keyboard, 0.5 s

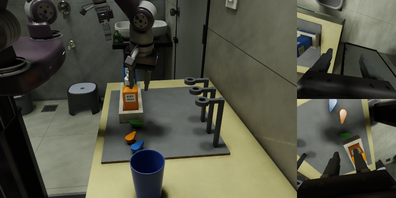R -37 314 690, -10 97 20, -99 -12 10, 38. L -203 261 1162, 14 99 3, -17 0 99, 73. Base. Camera 1420, -1 47 88, 100 2 0

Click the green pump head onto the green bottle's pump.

R> a7 f96 s5 i6 q44 l4
